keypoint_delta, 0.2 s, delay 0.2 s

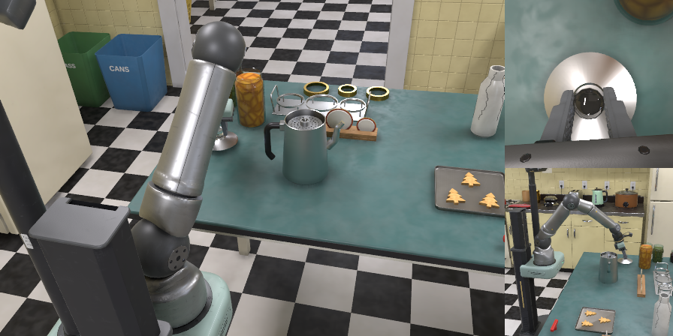R -152 774 1237, 4 93 36, 99 0 -12, 29. Camera 820, -4 59 80, 100 7 0

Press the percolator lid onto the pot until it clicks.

R517430487534501497478501500
